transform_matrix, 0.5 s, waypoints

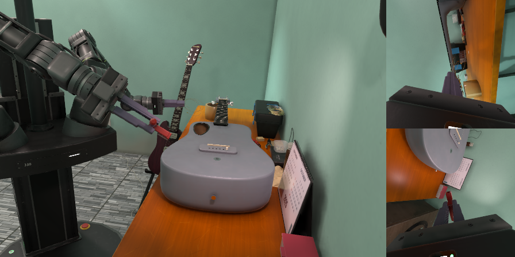R 568 139 1037, 59 65 -49, -14 67 73, 13. L -42 631 871, 58 81 3, -31 26 -91, 0. Camera 1132 -165 1265, -75 56 -34, 58 81 4
right matrix: -0.796 -0.139 0.589 0.568 0.361 0.672 0.647 0.139 -0.486 0.727 -0.485 1.037; gripper: 0.013
left matrix: 0.752 -0.314 0.580 -0.042 -0.520 0.259 0.814 0.631 -0.406 -0.913 0.032 0.871; gripper: 0.000

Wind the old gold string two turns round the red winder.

right matrix: -0.797 -0.139 0.588 0.567 0.360 0.672 0.647 0.139 -0.485 0.728 -0.485 1.037; gripper: 0.000
left matrix: 0.316 -0.629 0.710 0.024 -0.301 0.644 0.704 0.628 -0.900 -0.437 0.014 0.960
